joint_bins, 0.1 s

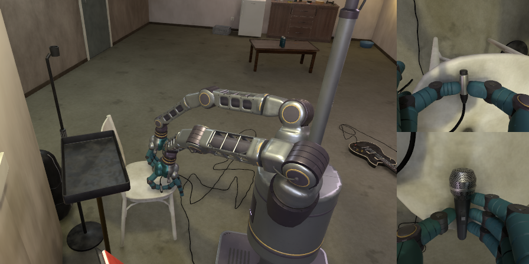R joints 27 83 -12 40 -9 40 -22, 820 -572 492, 11 -5 -99, 99 0 11, 25, tips 0 -29 231, 37 26 234, 0 24 235, -37 22 234. L joints -23 107 20 41 -67 45 -87, 729 -332 468, 22 0 -98, 89 40 20, 10, tips 0 23 207, 37 -133 229, 0 -16 210, -37 -133 229. Torso joints 34. Camera 252 1095 1794, 15 -85 -51, -98 -20 4

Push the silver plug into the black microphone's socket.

128 128 128 128 128 128 128 13 128 128 128 128 128 128 128 128 128 128 128 128 128 128 128 128 128 128 128 13 128 130 129 128 128 128 128 125 129 128 128 128 128
